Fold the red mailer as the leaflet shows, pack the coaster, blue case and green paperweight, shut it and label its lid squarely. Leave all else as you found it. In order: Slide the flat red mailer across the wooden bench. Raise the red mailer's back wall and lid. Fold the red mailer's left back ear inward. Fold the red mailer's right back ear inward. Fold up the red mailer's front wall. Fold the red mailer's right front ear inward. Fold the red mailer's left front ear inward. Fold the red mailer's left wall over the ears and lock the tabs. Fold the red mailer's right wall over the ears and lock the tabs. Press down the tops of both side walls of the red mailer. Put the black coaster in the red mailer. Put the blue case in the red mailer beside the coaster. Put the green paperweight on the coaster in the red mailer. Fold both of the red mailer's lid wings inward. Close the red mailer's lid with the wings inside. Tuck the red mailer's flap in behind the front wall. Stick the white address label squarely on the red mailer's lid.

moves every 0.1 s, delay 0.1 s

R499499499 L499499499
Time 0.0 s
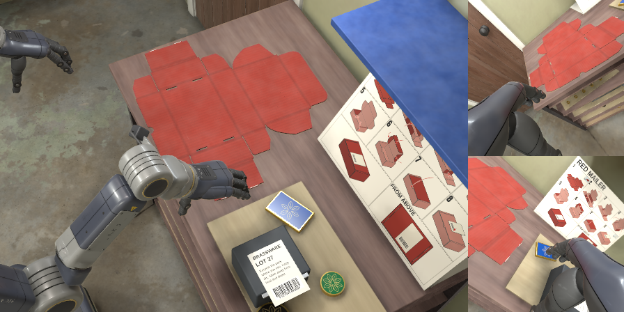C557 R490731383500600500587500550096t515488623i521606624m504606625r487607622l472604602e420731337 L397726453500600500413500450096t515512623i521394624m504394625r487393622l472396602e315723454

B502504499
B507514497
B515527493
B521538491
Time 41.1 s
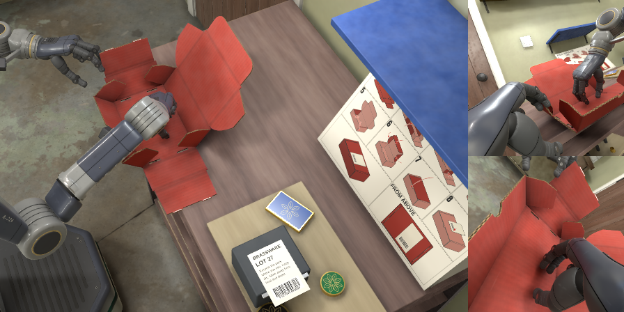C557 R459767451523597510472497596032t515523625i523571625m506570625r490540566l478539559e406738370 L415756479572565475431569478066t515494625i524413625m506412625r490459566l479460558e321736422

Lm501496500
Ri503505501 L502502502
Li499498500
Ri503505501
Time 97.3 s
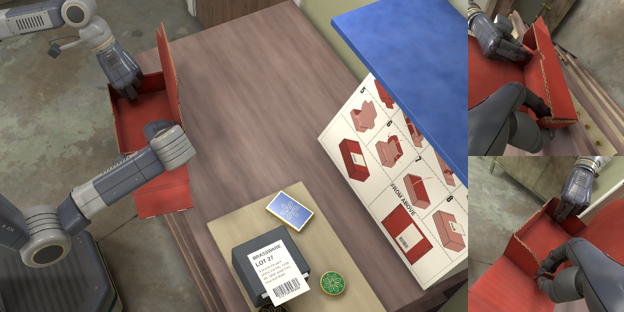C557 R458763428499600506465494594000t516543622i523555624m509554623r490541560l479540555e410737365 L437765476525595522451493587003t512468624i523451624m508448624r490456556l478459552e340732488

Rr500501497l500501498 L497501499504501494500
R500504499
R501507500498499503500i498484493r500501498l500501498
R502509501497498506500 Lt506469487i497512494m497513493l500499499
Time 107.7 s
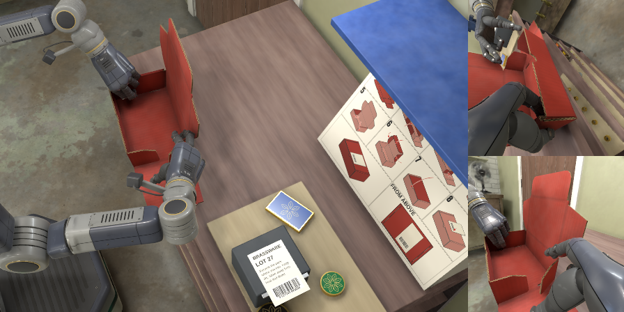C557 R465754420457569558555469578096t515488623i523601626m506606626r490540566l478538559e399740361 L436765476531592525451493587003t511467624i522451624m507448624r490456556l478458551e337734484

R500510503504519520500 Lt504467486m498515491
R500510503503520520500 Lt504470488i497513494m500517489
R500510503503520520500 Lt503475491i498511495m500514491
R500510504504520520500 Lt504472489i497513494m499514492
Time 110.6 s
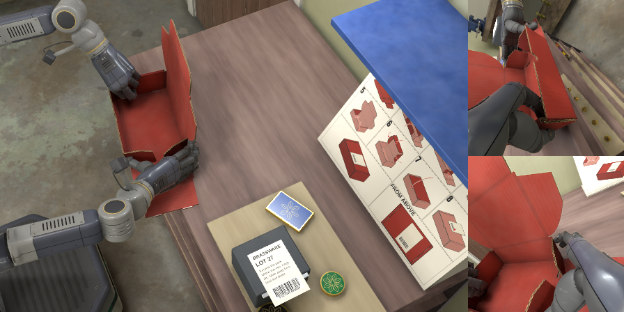C557 R457762431474542587596502528096t515464606i521630607m504631608r488631605l469625583e372741351 L436765476531592525451493587003t511468624i524452624m509449623r490456556l478458551e337734484

R499499500500500500500 Lt506465485i494516491m497511494
Rt501505505i500495504m500494505r500494505l502496505
hold
Ri500496504m500495504l501496504
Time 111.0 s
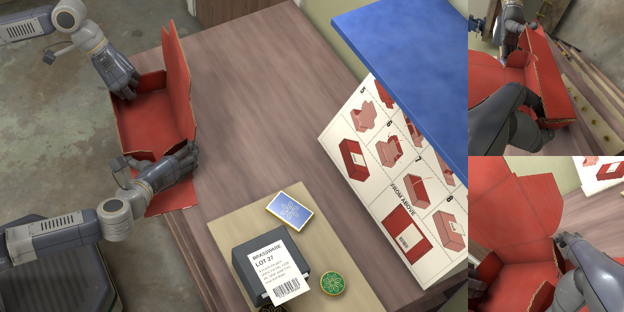C557 R456762431474542587596502528096t514465608i521627609m504628611r488628608l470623586e372741351 L436765476531592525451493587003t511468624i523452624m509449623r490456556l478458551e337734484

Rt501503502i499500500m500499500r500496503l501496504
Rt501504502i500498500m500499499
hold
Rt501505503i500496502m500498501r500498502l501498502
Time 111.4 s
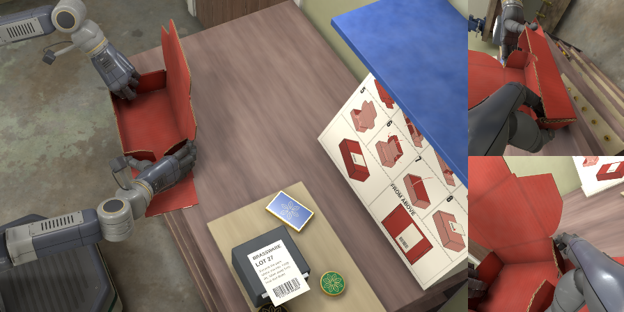C557 R457762431474542587596502528096t514466608i521627609m504624612r488623611l471618591e372741351 L436765476531592525451493587003t511468624i523452624m509449623r490456556l478458551e337734484

Ri500497503 Lt508466485i496516492m496512494
Ri500497503l500499501
hold
Lt508465484i497514492
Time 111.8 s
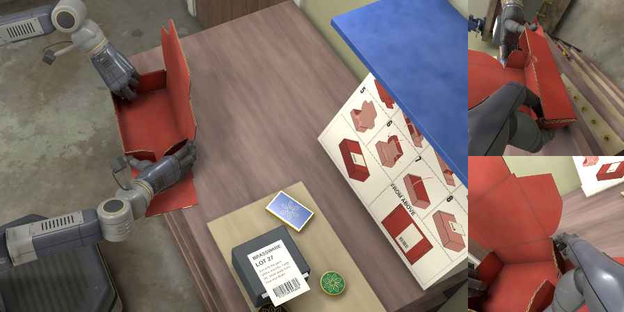C557 R457762431474542587596502528096t514467609i521626610m504624613r488621613l472617592e372741351 L436765476531592525451493587003t511468624i521452624m509449624r490456556l478458551e337734484

hold
hold
Rt500503502 Li494516491
R499500501
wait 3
R500499496t500501501i500499501
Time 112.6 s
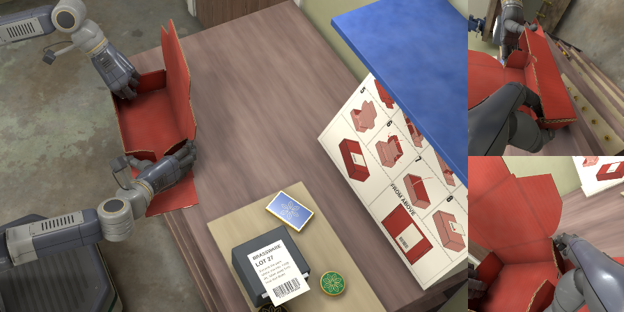C557 R457762431474542587596502528096t514467609i521626611m504623613r488621613l472617592e372741352 L436765476531592525451493587003t512468624i524452624m508449624r490456556l478458551e337734484

R502498489t501498499i499500500m500498503r500495503l500498502
R503496481t501502501i500498501m500501500r500499500l500500501
R502494478t501505503i500496502m500499500r499500500l500499501
R500494484499501499500t500506505i500496503m500499500
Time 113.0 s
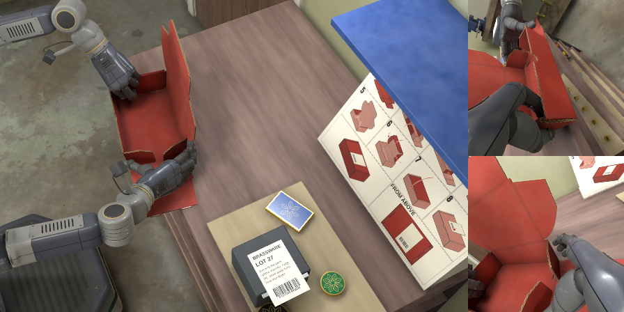C557 R458761426475542587596502527096t515468610i521624611m504623614r488619614l471616593e371741352 L436765476531592525451493587002t512468624i524452624m509449624r490456556l478458551e337734484

R498495492499502497500t500502503i500494505m500493506r500492505l500494505
R497496496499503497500t500506505i500490507m500490508r500488507l500491507 Lt509465484i495516491m496513492
R497496496498503497500t500508506i500489508m500489508r500489506
R497496496498502497500t500509505i500489507r500496503
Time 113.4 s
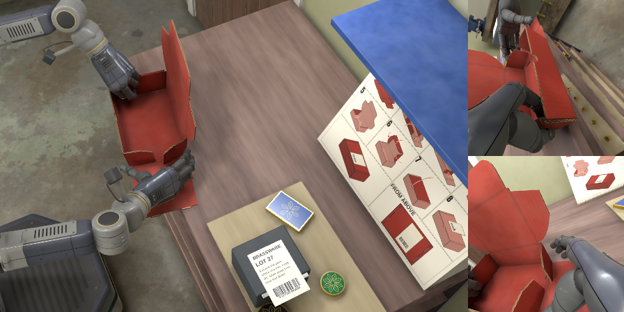C557 R457759422479545587597499524096t515475616i521615618m504615621r487610619l472607600e367740350 L436765476531592525451493587003t512468624i523452624m508449624r490456556l478458551e337734484

R496496496498502498500t500507504i500495503m500494503r500498501 Li496515492
R496496497499502498500t500508504i500495502m500496502
R496496497499502497500t500503500i500494502m500495501
R495495498498503497500t500501500i500498501m500499501
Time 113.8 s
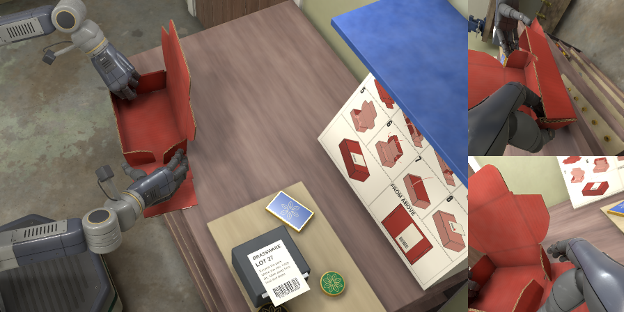C557 R456757420484548586598496521096t515485622i521607624m504607625r487607621l472605602e364739349 L436765476531592525451493587003t512468624i523452624m508449624r490456556l478458551e337734484

R495495500498503497500t500503501i500501500
R495496502498502497500t500510504i500498501m500498501
R495497504498502498500t500517505i500494502m500495501
R495498505499503498500t500499500i501500500m500500499
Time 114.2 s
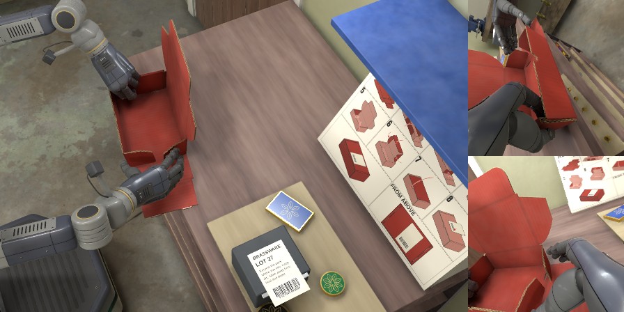C557 R454756421489551585598492517096t515492624i521604625m504605626r487607621l472605602e361738347 L436765476531592525451493587003t512468624i523452624m508449624r490456556l478458551e337734484

R495498505499503497500i500503499
Rm500503499
R499499501
hold
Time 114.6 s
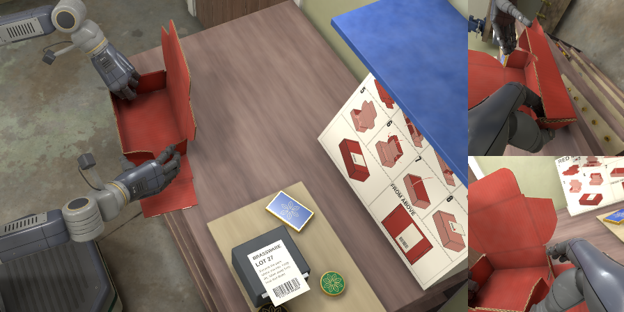C557 R453755423493553585598489514096t515489623i521605624m504606625r487607621l472605602e359737346 L436765476531592525451493587003t512468624i523452624m508449624r490456556l478458551e337734484

hold
R495500502
R492500505
R493500508
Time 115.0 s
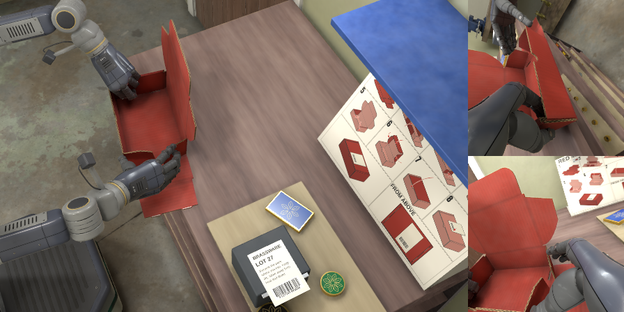C557 R452755424493553585598489514096t515488623i521605624m504606625r487607621l472605602e358737345 L436765476531592525451493587003t512468624i523452624m508449624r490456556l478458551e337734484

R496500509 Lt510465484i495516492
R499503507
R500506502t500503501i500496501m500495500r500495500l500497502
R500506500t500504501i500495501r500494500l500496502
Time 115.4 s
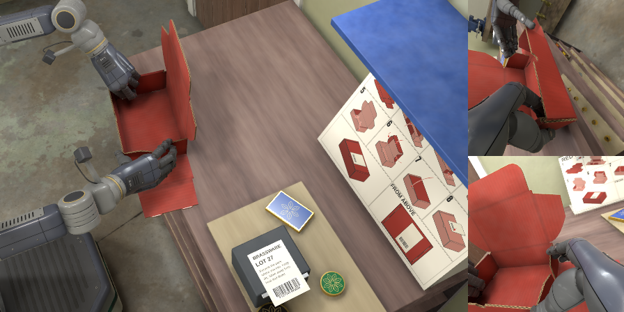C557 R451756427493553585598489514096t515488623i521605624m504606625r487606621l472605602e359737345 L436765476531592525451493587003t512468624i523452624m508449624r490456556l478458551e337734485

R500505499t500499500i499497501m500495500r500494500
Ri498494500m500496500
R499504499t500507502i498495501m500499500l500498501
R499504499t500514503i498493501m500498500
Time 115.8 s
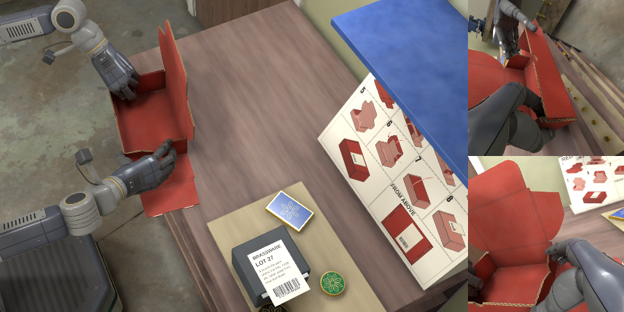C557 R451757427494552585598488514096t515489623i523601625m504599625r487599621l472601604e359737345 L436765476531592525451493587003t512468624i523452624m508449624r490456556l478458551e337734485

R499504498t500518503i498492502m500497501
Rr500495500l500496502
R500502499t500509501i498493501m500498500
Rr500496500l500497502
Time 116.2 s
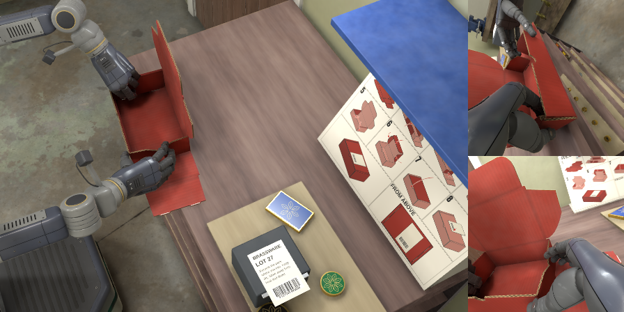C557 R451758426493552585598489515074t515506627i521593627m504597626r487596621l472597606e359737345 L436765476531592525451493587003t513468624i523451624m508449624r490456556l478458551e337734485

Rt500501500r500498500l500498501
Rt500497499i500501499r500498500
R500498499i500502499r500499500
R501494499t500491498i500507499m500505500r500505500l500506497
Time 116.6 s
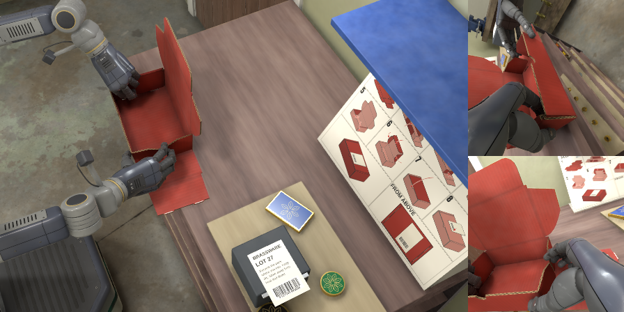C557 R451758426493553585598489515073t515506626i521592626m504596625r488593621l472593608e359737345 L436764476531592525451493587003t513468624i523451625m508449624r490456556l478458551e337734485

R503493500t500484497i500513498m500510499r500510500l500510495
R505495501500497499500t500482496i500513497m500512499r500514499l499514493
R506498502500495498500r500511499
R507499503500494498500r500506499
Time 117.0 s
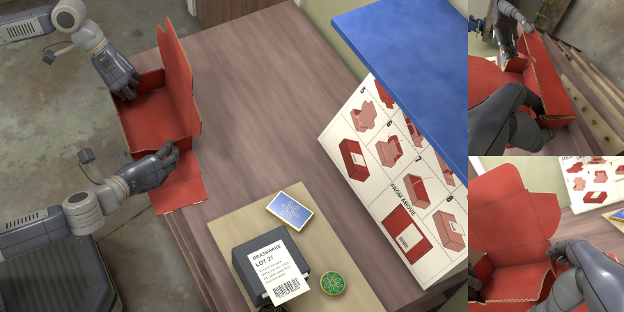C557 R453756427491553585598488517096t515488623i521606624m504607625r487606621l472603603e362738346 L436764476531592525451493587003t513468624i523451625m508449624r490456556l478458551e337734485

R507499503501494499500
R507499503501494499500i500501500
R505498502500495499500
R502499501
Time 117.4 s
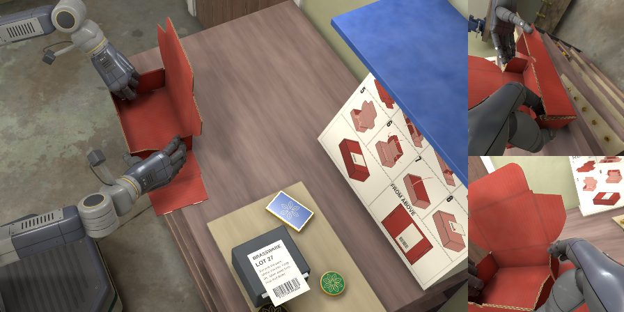C557 R456756428485552584596486526096t515485622i521609623m504609624r487610620l472606601e368740349 L436764476531592525451493587003t513468624i523451625m508449624r490456556l478458551e337734485

hold
hold
R501505500
R501509501500501500500
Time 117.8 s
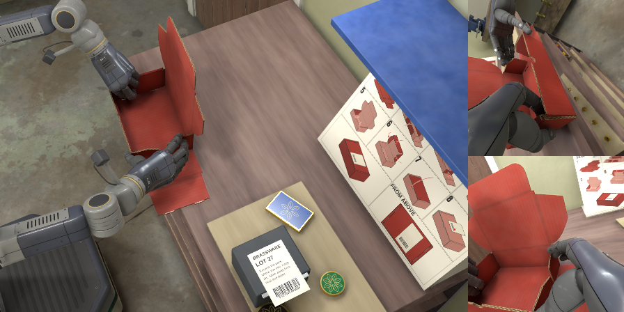C557 R456756428484552584595486527096t515485621i521609623m504609624r487610620l472606601e368740350 L436764476531592525451493587003t513468624i523451625m508449624r490456556l478458551e337734485

R498509504500509500500 Li495517490m497512493
R493508507499518500500i499499500
R492506508499520500500 Lm499514492
R493501509500518500500i499499500 Li496516491m502518488
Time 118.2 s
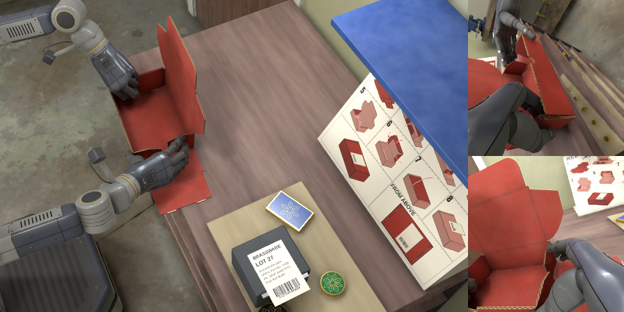C557 R456760431499553585599486510096t515485622i521608623m504609624r487610620l472606601e362738346 L436765476531592525451493587003t512468624i523451624m502449624r490456556l478458551e337734485

R494500507501516500500e478495515
R495500506501515500500e474493527 Lt508465484m500515491
R497499506500510500500e481494524 Lm499513492
R498498504500504499500e493497511
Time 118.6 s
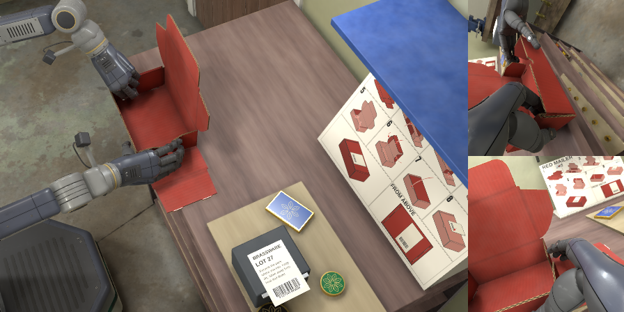C557 R454760434519552583598486487096t515485622i521608623m504609624r487610620l472606601e352736354 L436764476531592525451493587003t514468624i523451624m506450623r490456556l478458551e337734485

hold
hold
R500500499 Lt506465484i496517491m499512493
L499504502497499505500
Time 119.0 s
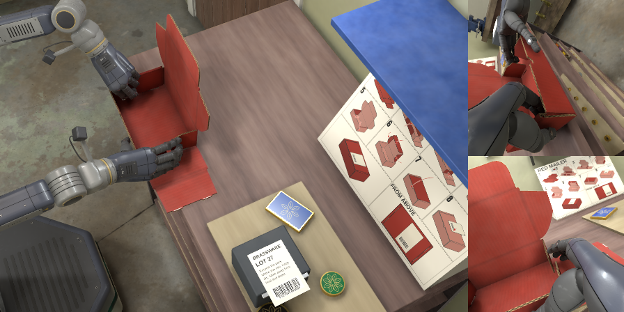C557 R454760434521552583598485485096t515485622i521608623m504609624r487610620l472606601e352736354 L436764476531592525451493587003t514468624i523450624m506449623r490456556l478458551e337734485

L499506505495499510500m499514492
L500508505495499510500i497516492m501517489
L500511503495499509500m500515490
L499513502t507465484i497514493m499513493
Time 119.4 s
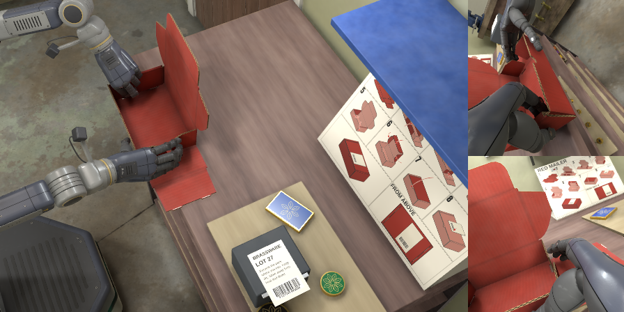C557 R454760434521552583598485485096t515485622i521608623m504609624r487610620l472606601e352736354 L436765477521596519451493587003t512468624i522451624m506450623r490456556l478458551e342731490

L499516502
hold
L498516502499500503500i494511495m500512494
hold
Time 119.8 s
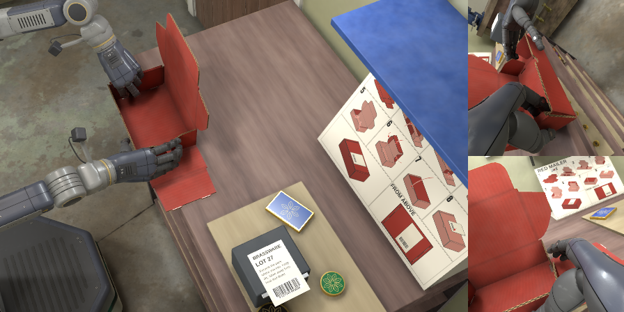C557 R454760434521552583598485485096t515485622i521608623m504609624r487610620l472606601e352736354 L436765476519596518450493587002t512469624i526452624m504450622r490456555l478458550e343730491

hold
Lt506465485
L497516504t503483495i496505498m499506498
L496517505t500501500i500499500m499500500
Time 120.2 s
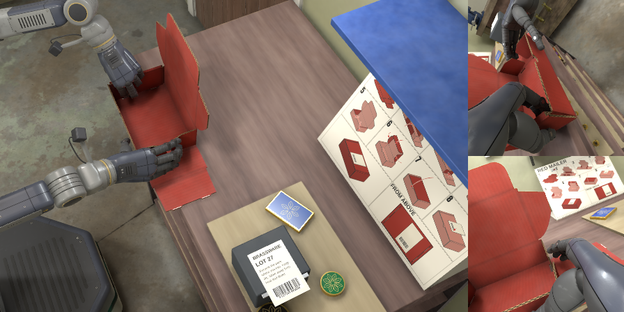C557 R454760434521552583598485485096t515485622i521608623m504609624r487610620l472606601e352736354 L436765477519596519450493586003t512469624i526452624m507450622r490456555l478458550e343730491

L496519505t500502500i501499500m500499500
L497518503t501501500i502497500m500497500r500500501
Rl500499500 L498515503t501500499i502494500m500495500
Rl500501499 L498515504t502501499i503487502m500490501r500501502l500501501
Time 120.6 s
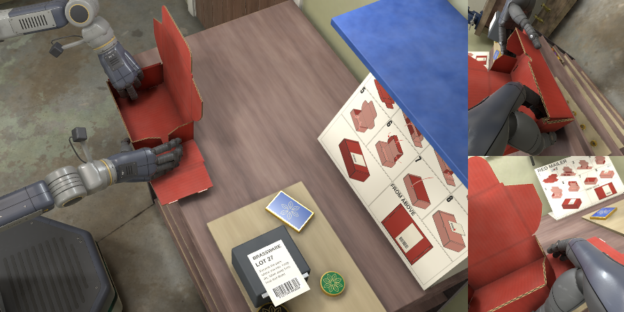C557 R454760434521552583598485485096t515485622i521608623m504609624r487610620l472606601e352736354 L436768477518597518451493587009t511475625i525454622m507448623r490456554l478458550e343731490

L498514505t504499499i502482503m500491502r500502507l501502505
Rl499502499 L498513505t504497500i501476506m500492503l502503505
Lt504496500i501474507m500491504r500502509l501501505
Rl499502498 Lt501498500i501471508m500490505r500501508l500500503
